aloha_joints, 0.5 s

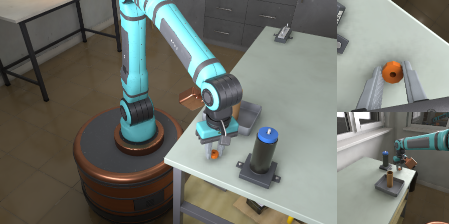R joints 38 1 109 0 70 -168, 526 -364 23, 0 0 -100, -77 -64 0, 27. Camera 643 -1002 686, -30 72 -62, 93 38 -1
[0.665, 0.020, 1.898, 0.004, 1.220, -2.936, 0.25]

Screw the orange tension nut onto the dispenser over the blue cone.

[0.656, 0.002, 1.716, 0.004, 1.424, -2.954, 0.14]
